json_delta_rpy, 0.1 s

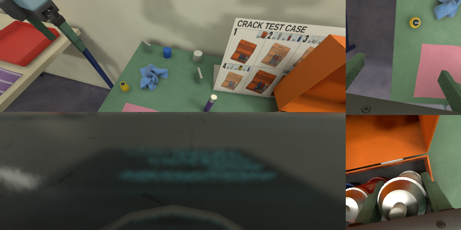R 186 -831 161, 37 -11 -92, -28 -96 0, 52. L 465 319 300, 7 -4 -100, -42 -91 0, 110. Base. Head 0 66. Camera 127 0 520, 41 0 -91, 0 -100 0

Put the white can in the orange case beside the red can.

{"right": {"position": {"x": -0.2, "y": -0.6, "z": -5.5}, "grip": 0.38}}
